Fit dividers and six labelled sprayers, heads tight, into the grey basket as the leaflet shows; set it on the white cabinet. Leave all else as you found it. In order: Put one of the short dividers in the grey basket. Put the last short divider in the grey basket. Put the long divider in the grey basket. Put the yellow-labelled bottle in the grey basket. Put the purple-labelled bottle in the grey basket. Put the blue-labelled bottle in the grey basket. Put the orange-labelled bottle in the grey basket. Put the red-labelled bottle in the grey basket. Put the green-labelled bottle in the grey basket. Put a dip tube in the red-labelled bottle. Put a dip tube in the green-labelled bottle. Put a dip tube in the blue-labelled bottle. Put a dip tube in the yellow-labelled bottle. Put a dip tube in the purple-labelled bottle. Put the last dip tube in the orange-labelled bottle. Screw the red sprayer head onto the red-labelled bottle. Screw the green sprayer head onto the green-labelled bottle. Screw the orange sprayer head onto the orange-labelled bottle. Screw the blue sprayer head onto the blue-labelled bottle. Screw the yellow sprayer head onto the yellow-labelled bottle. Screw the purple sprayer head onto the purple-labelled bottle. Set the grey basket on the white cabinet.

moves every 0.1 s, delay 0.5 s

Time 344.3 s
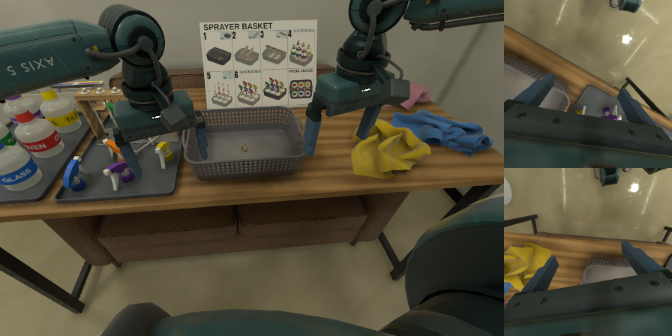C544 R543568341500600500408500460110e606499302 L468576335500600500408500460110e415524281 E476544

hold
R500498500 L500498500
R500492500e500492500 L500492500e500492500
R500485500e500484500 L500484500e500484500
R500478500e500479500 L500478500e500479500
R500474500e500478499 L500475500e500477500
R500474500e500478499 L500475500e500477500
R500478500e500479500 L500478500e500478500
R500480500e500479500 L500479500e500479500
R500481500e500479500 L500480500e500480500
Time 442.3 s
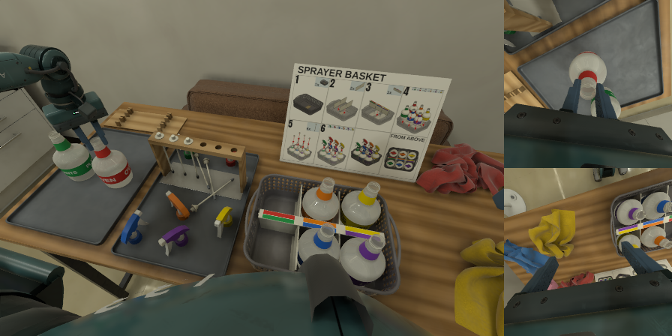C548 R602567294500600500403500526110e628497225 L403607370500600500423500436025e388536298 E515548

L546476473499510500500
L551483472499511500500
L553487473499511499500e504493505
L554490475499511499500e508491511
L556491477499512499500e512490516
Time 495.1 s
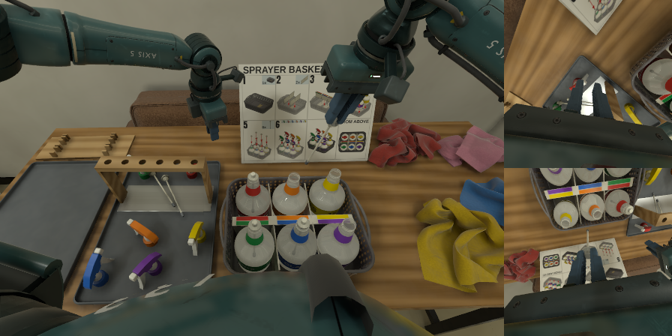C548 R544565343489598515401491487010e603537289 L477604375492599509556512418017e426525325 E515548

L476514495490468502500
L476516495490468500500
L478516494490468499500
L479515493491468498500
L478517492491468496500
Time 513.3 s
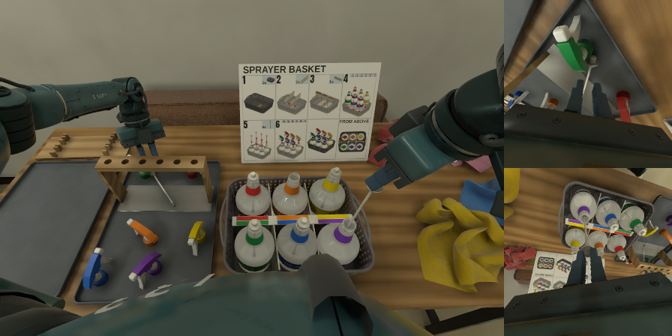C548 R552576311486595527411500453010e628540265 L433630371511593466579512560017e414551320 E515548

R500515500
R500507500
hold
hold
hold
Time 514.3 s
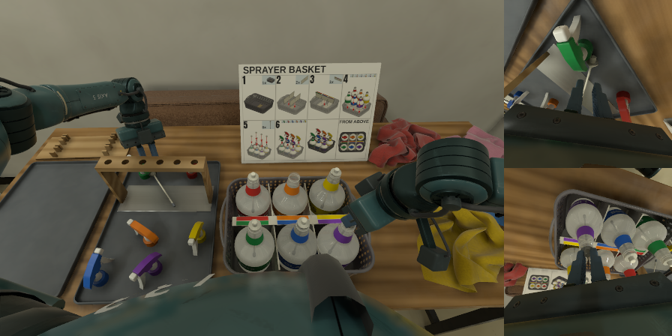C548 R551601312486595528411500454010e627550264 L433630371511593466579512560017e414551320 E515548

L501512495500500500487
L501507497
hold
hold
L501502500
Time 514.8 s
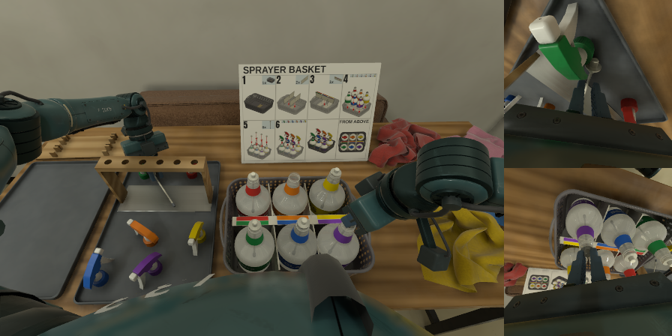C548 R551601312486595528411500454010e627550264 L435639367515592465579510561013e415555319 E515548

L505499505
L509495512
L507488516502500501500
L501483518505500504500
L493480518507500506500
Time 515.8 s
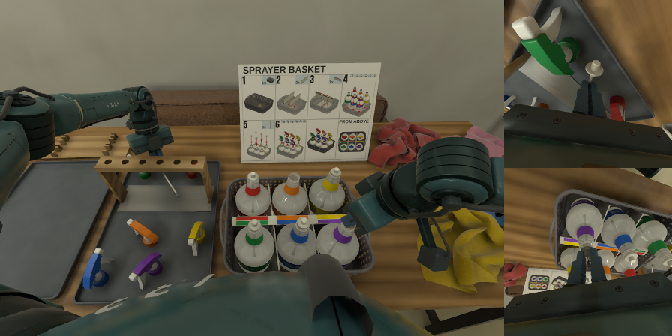C548 R551601312486595528411500454010e627550264 L437634374510595470578511561003e418553322 E515548

L493468511506503505500
L502465504503507503500
L511463501502516502500
L517462500502524502500
L520466500502528503500
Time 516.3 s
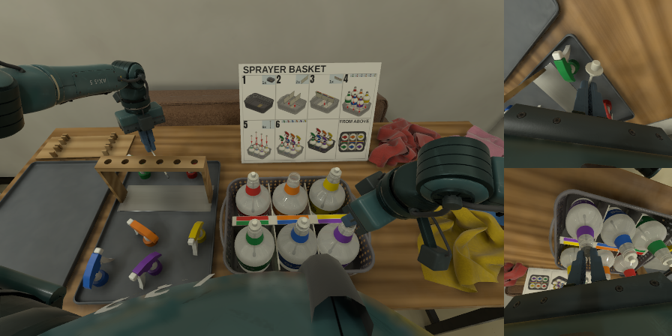C548 R551601312486595528411500454010e627550264 L429620384496599489577510563003e413542321 E515548

L521472500503529503500
L524477500503529502500
L526479498503528501500
L528481497503528500500
L528482497504528500500
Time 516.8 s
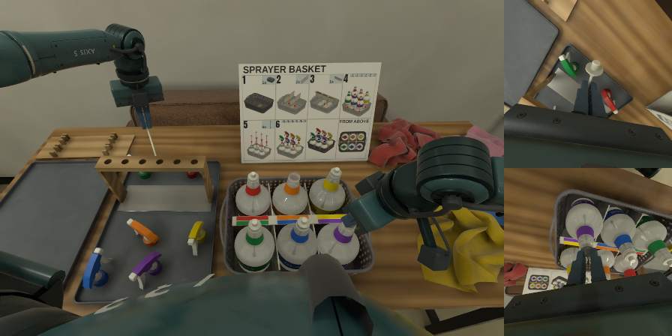C548 R551601312486595528411500454010e627550264 L434600385488599498593512535003e410532319 E515548

L530483496504529500500
L530485494504529500500e500490498
L531486492504528499500
L532487491504528498500
L532488490504529498500
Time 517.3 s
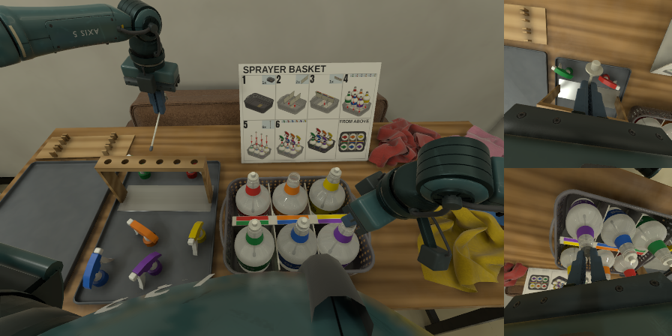C548 R551601312486595528411500454010e627550264 L449589384488599511598514483003e410527318 E515548

L531489489503529498500
L531489487503528497500
R500500500500500500514 L531490484503528497500
L530491483503528497500
R500498500 L530491482502529496500
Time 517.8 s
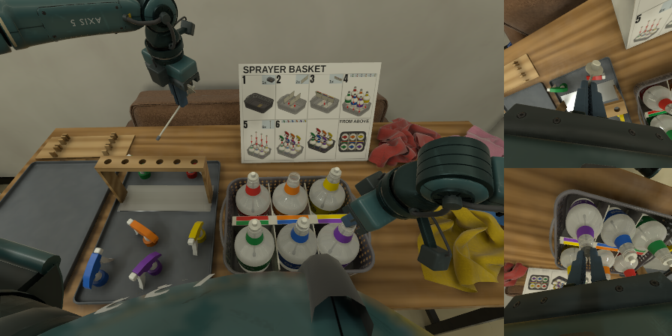C548 R551601312486595528411500454010e627550264 L464582380498597522578516440003e410524317 E515548

R500487501 L530492480501529496500e500499500
R498474502501500502500 L529492478501529496500e502498501
R492465505505500506500 L528492476501529496500
R485462508508500509500 L526493476501528495500
R479462512509500511500 L525493474500528495500
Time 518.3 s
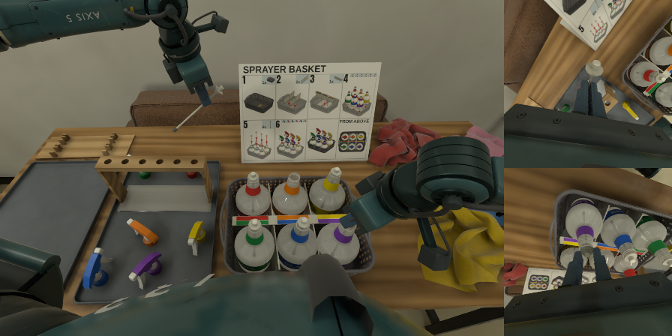C548 R551601312486595528411500454023e627550264 L481576372515596525537518409003e409523317 E515548

R475465514510500513500 L525494472500529496500
R474467516511500513500 L527493467500528496500
R473467515511500513500 L528493463499525496500
R473467515511500513500 L523495467499517497500
R473467515511500513500 L516498475499508499500
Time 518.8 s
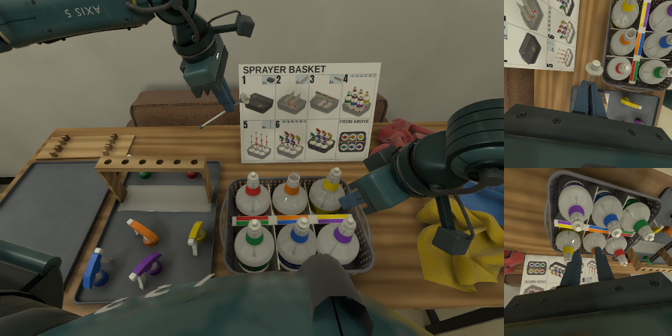C548 R547585314476591535412495453024e628545264 L496572360534593514486519403003e410524317 E515548

R473468515510500512500 L508499486
R474469515510499511500
R478473513507499508500 L500500500500500499500
R484480510504500505500
R491489505
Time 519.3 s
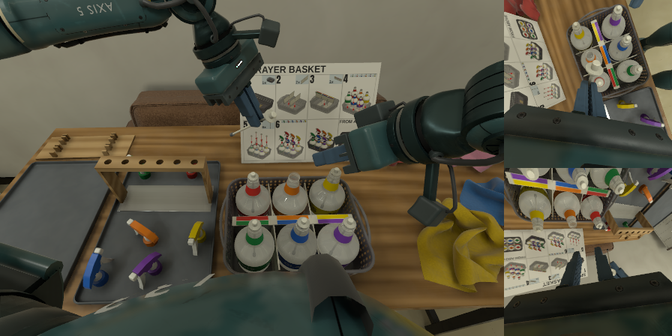C548 R531565323455572553415483451024e625544269 L510569341541591496448520417003e415525320 E515548

hold
hold
hold
R494509508
R488518516
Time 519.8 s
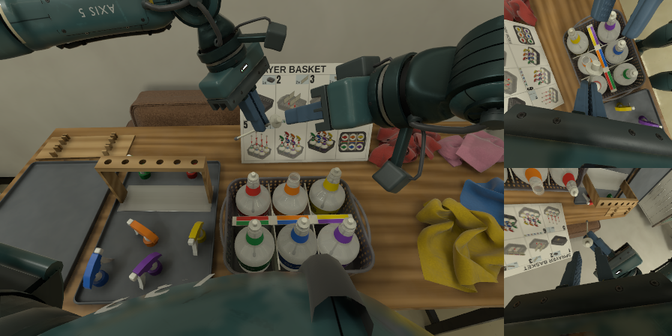C548 R521553329446559560417477449024e619543276 L510569340542591496448521417003e415525320 E515548

R487519517e488507511
R490514513 Le500496499
R495506506
R498502501
L500500500
R500500500500500500483
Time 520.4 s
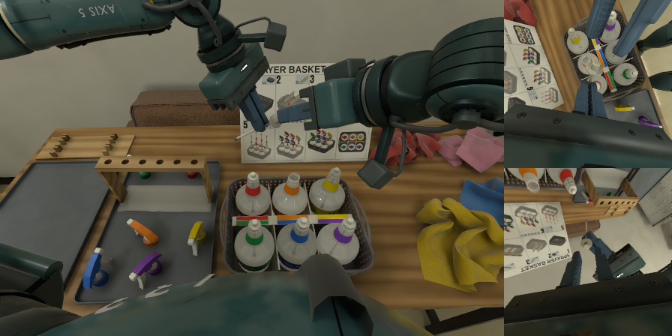C548 R517557333446559560417477449024e616546279 L510569340542591496448521417003e415525320 E515548

hold
hold
R500500500
hold
hold
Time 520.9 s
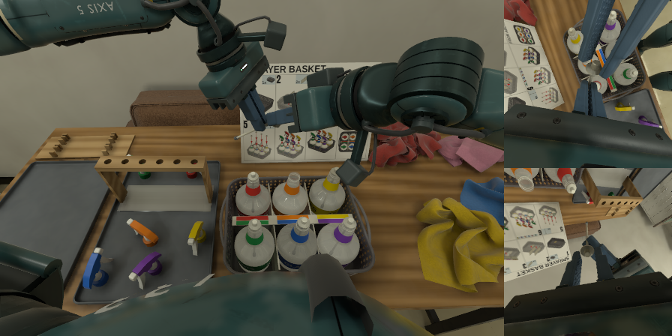C548 R515560335446559560417477449020e614546280 L510569340542591496448521417003e415524320 E515548

L500500500500500500517
hold
hold
hold
L498495501
L493485501
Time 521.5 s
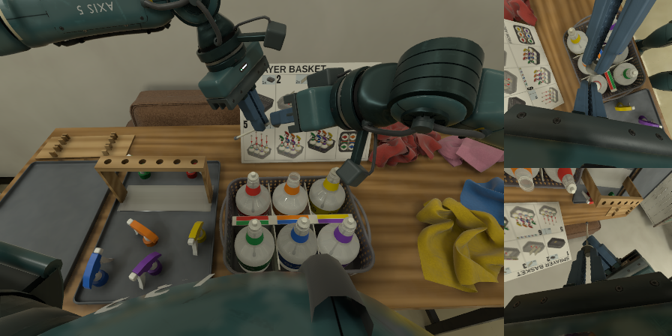C548 R515560336446559560417477449010e614546280 L510569340542591496448521417004e415524320 E515548

L489476501
L488473501
L487483504500498501516
L485501509500494501500
R501498501499501498500 L484515514500485502500
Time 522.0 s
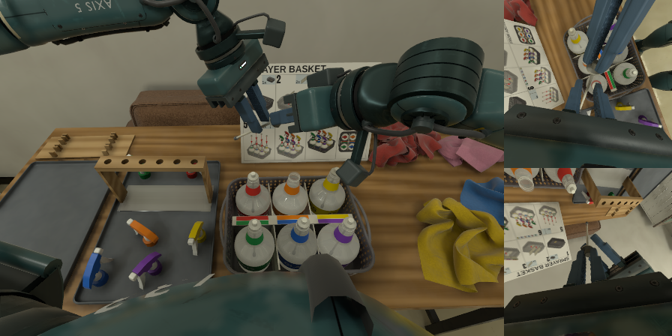C548 R515560335446559560417477449010e614546280 L509566340542591496448521417020e414523319 E515548

R502495501496501496500 L482521516500474503500
R504494502493500493500 L482521516499467504500
R506496503490500490500 L483519514499464505500e496495496
R508498504488501488500 L484518514498463505500e499493498
R509499503488501488500 L483518513498462504500e501497500
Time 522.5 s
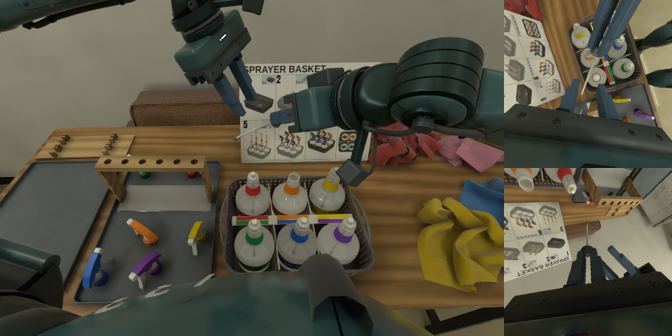C548 R515559336447560560417478449010e614546281 L501561344541591501457520412036e409522316 E515548

R509500504488501488500 L483518512497462503500e502498501
R510502504488501488500 L483518512497462503500
R510503504488501488500 L483518512496462503500
R511502504488501487500 L483519511496462502500
R510502504488501488500 L484518510496463501500
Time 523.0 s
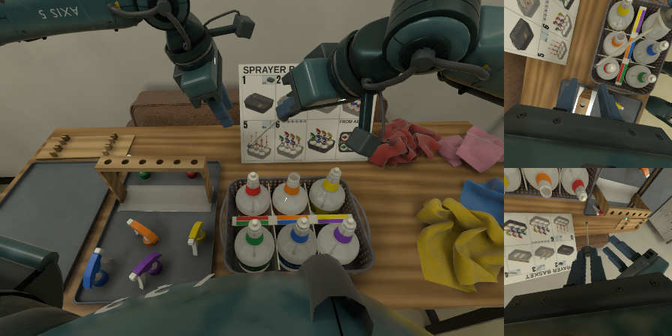C548 R519558337460579547413484453010e609535286 L492572352525594521520516403036e407521314 E515548

R510503504488501488500 L484518510495462501500
R509503504490501489500 L484518510495462501500e509501506
R508503503493500492500 L484518509496462500500e508502505
R506504502496500495500 L485517509496463499500e505505504
R502502501498500498500 L485518508496463498500e504508504
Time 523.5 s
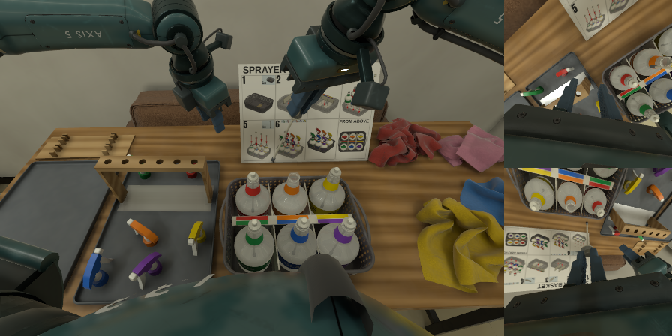C548 R524559339480594528410494457010e600527291 L483582358505597525578512438036e410522317 E515548

L486518509497462498500e502509503
R500500500 L486518509497463497500e503507503
L487518509497463496500e501508502
L487518509498463496500
L487519509498462496500
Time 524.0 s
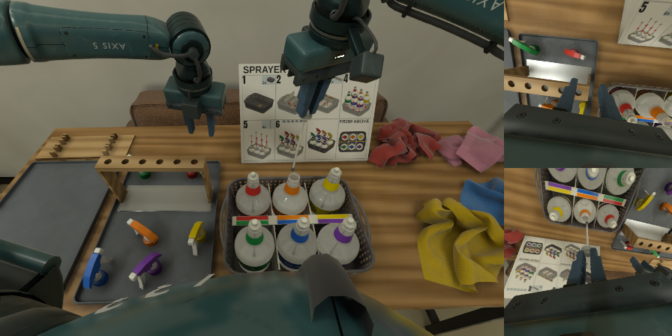C548 R527560340493598516409500458010e594525293 L475591363492599515600509496036e413524319 E515548

L487518509499462496500
L487519510500463496500
L487521511500463496500
L486522511501469496500
L487524511501479498500
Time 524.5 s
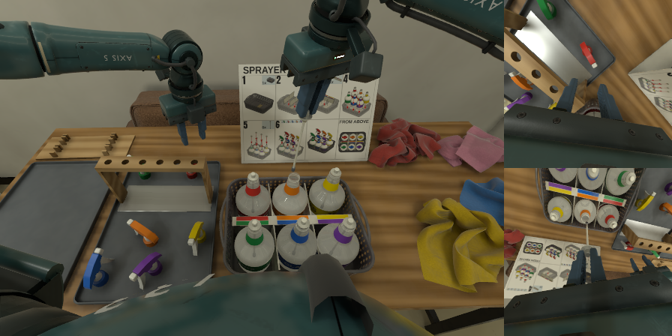C548 R527561340493598516409500457010e594525293 L467602368493600502574504567036e414530321 E515548

L490519508501489499500
L496509504500496499500
L498501501500499500500
hold
hold
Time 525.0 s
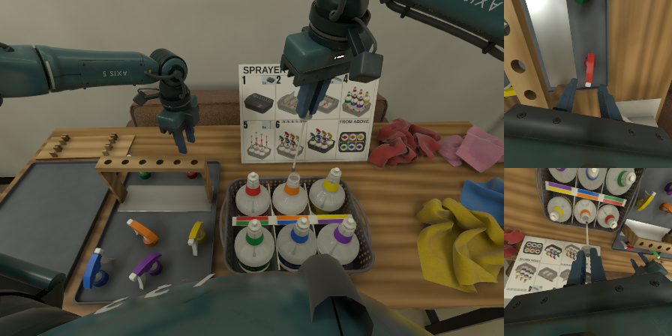C548 R527560340493598516409500458010e594525293 L460614374499600500524500597036e413537320 E515548

R502509499
R504518497
R503524497
R501527499
R499534501
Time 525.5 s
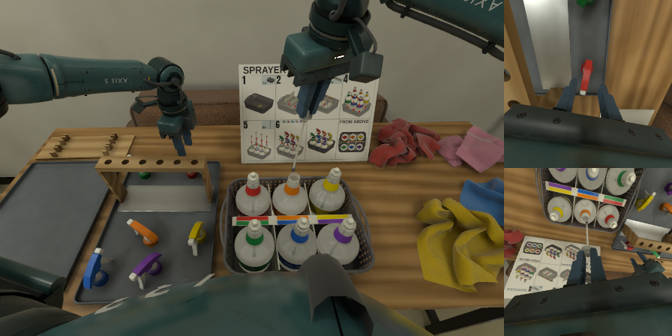C548 R527561340493598516409500458010e594525293 L459616375500600500520500598036e413538320 E515548

R498542501
R499547501
R499547501
R498543501
R498535501
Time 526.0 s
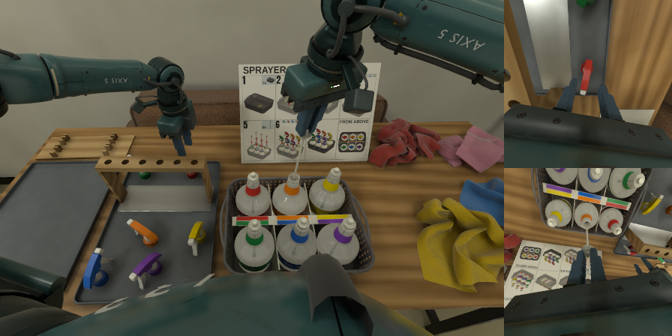C548 R528572339493598516409500458010e596530293 L459616375499600500520500598036e413538320 E515548

R499525501
R500516500
R500507500
hold
hold
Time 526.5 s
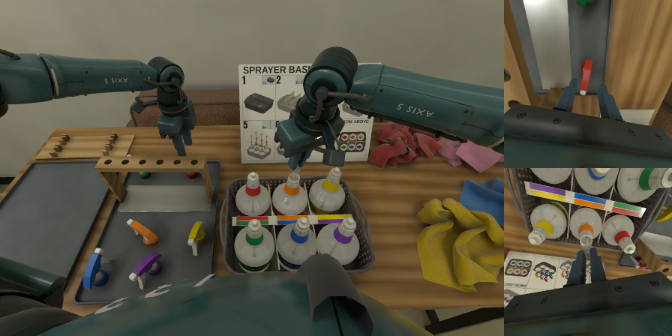C548 R528596340493598516409500458010e597542293 L459616375499600500520500598036e413538320 E515548

R500500500
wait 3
R500500500500500500515 L501512499500499500500
R500498500 L501524499
R501490500 L500530499500499499500
R505480497500500500525 L500528499
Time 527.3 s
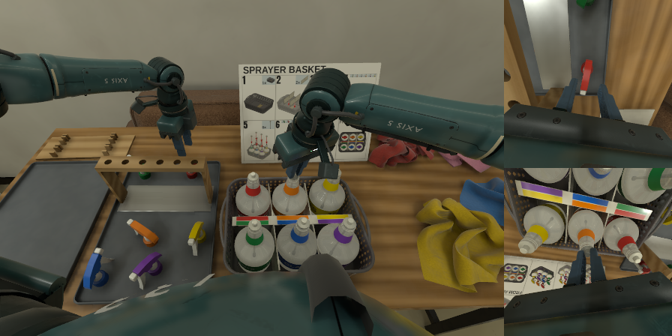C548 R527601340493598516409500458010e596546293 L459616375499600500520500598036e413538320 E515548

R517478488500503500500 L500524499
R531481478499506500500 L500519500500500500464
R542487470499510501500 L500511500
R546491466499512501500 L500501500
R548493465499513500500 L501487500
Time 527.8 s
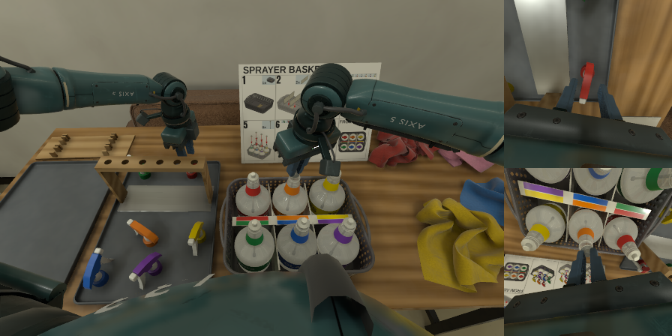C548 R528598340493598516409500458010e596545293 L459626375500600500518500598036e414542321 E515548

R549493465499513499500 L505475500
R550493464500514500500 L517465500
R549494464500514500500 L529460500
R549495464499513500500 L539460497
R549494465499513500500 L544462494e521481509
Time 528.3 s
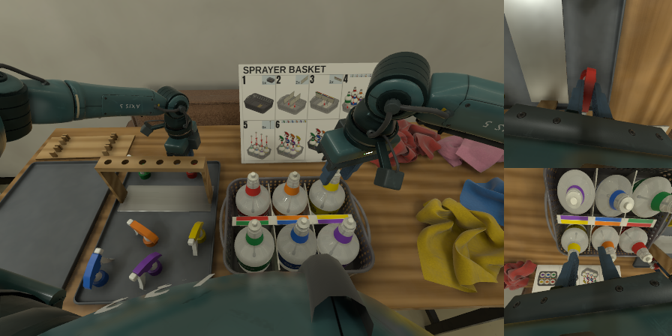C548 R550590325495598517403500475035e618540278 L459631375501600500518500598015e415545321 E515548

R549493465499511500500 L545465488e523480509
R549493465499508500500 L543466483
R547494466499505500500 L541468476
R544495468 L538469470
R535497475 L533470463
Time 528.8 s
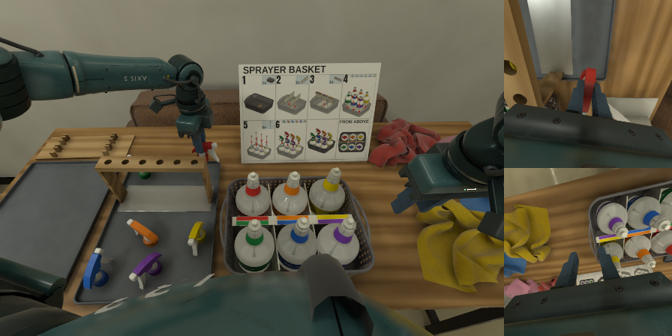C548 R574587307499598517400500497035e633539255 L473612374500600500518500598014e418538323 E515548

R524499483 L528472458
R512500492 L522476457500501500500
L516483458
L511495468
L506506481
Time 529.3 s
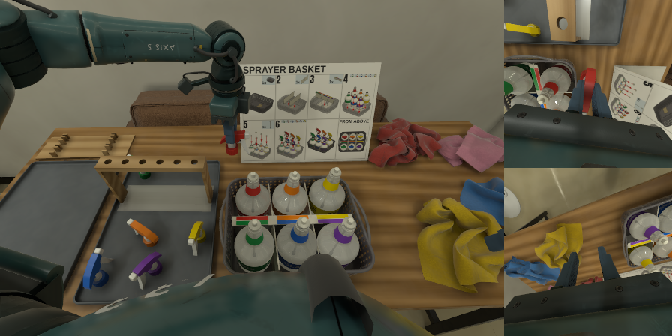C548 R601583289501599517400499508035e639538215 L496593359500600500518500598014e429526326 E515548

L502507492
L500503497
hold
hold
hold
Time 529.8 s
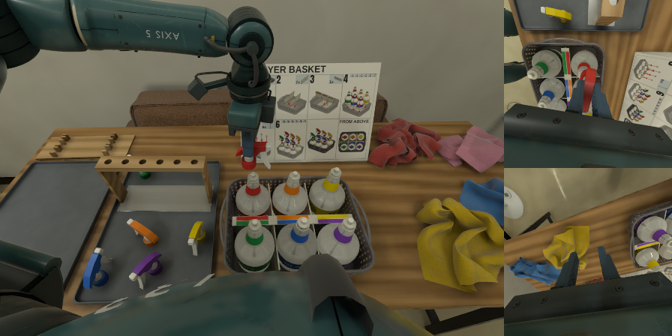C548 R604583286501599516400500508035e638538211 L505587340500600501519499598014e431521326 E515548

hold
L500500501
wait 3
L503501499500497500500
L505503499500495500500
L504506499500495500500
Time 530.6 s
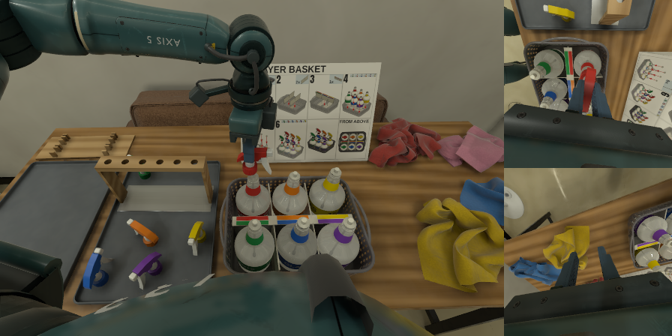C548 R604583286501599516400500508035e638538211 L505587340500600500519500598014e431522326 E515548

L502508500500496500500
L500509500500497500500
L500509500
L500509500
L500510500
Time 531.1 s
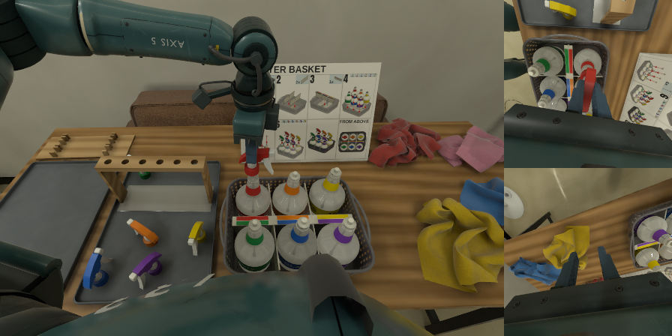C548 R604583286501599516400500508035e638538211 L506589339500600500514500599014e432522327 E515548

L499512500
L499515500499500500500
L499517500
R501501501500500500500 L499518499499502501500
L499519499499512501500
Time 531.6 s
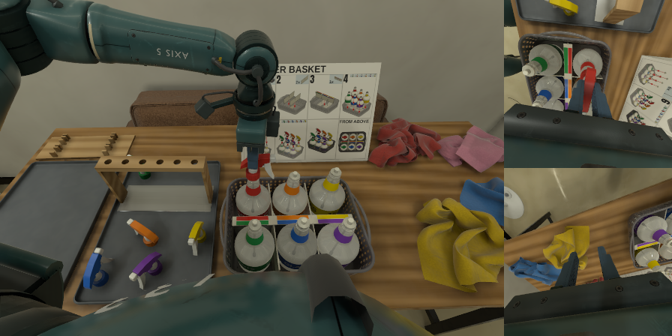C548 R604583287501599516400500508035e639538211 L506592340500600500511500599014e433524327 E515548

L498520499499524501500e504507502
L497520499499538501500
L498511500500549500500
L498511501500554500500
L498511501500555500500
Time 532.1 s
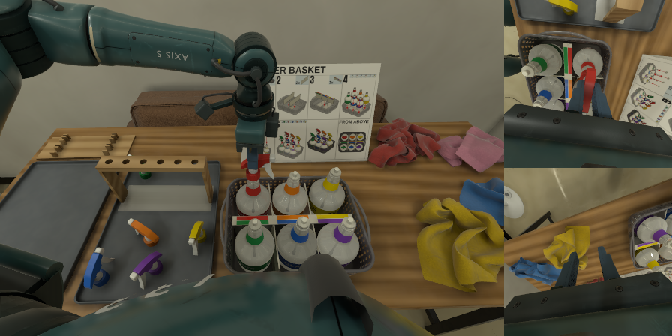C548 R605583287501599517400500508035e639538211 L507593340501600500518500598014e433525328 E515548

L498512501500555500500
L498512502500555500500e501506501
L499512502500555500500e502504501
L499512502500555500500
L499512502500554499500
